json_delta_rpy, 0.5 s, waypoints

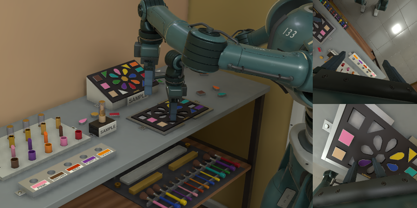R 415 -325 864, 1 1 -100, 13 -99 -1, 42. L 481 17 1125, 0 0 -100, 0 100 0, 110. Base. Camera 400 1348 1672, 4 -91 -42, -100 -6 3

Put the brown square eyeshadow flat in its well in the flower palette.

{"right": {"position": {"x": -19.3, "y": -45.2, "z": 24.4}, "rotation": {"roll": -0.1, "pitch": -0.1, "yaw": 6.0}, "grip": 0.35}, "left": {"position": {"x": 0.0, "y": 0.0, "z": 0.1}}, "base": {"forward": 0.2, "left": 0.1, "turn_left": 0.0}}
